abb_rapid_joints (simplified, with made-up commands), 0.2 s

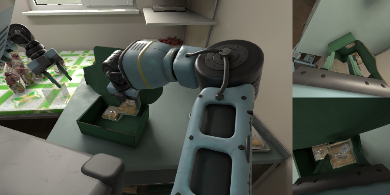R joints 140 12 -110 92 -83 72 -102, 541 -13 108, 27 -1 -96, 0 -100 1, 69. L joints 129 61 -89 95 -54 81 -95, 510 260 190, -1 -57 -82, 75 -54 37, 40. Torso joints 402. Base. Camera 115 -225 503, 76 24 -61, 30 -95 -1
T_ROB_R: MoveAbsJ [140.2,11.5,-110.0,91.8,-82.9,72.0,-102.0], v10, fine, tool0;
T_ROB_R: g_MoveTo 69.2;
T_ROB_L: MoveAbsJ [129.4,60.6,-88.5,94.8,-54.1,81.4,-95.3], v10, fine, tool0;
T_ROB_L: g_MoveTo 40.1;
Set_torso [401.9];
Set_base [0.0,0.0,0.0];

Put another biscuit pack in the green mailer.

T_ROB_R: MoveAbsJ [138.4,10.7,-112.7,92.4,-85.0,68.7,-100.4], v200, fine, tool0;
T_ROB_R: g_MoveTo 68.1;
T_ROB_L: MoveAbsJ [129.4,60.6,-88.5,94.9,-54.1,81.4,-95.3], v10, fine, tool0;
Set_base [0.0,-0.1,0.0];
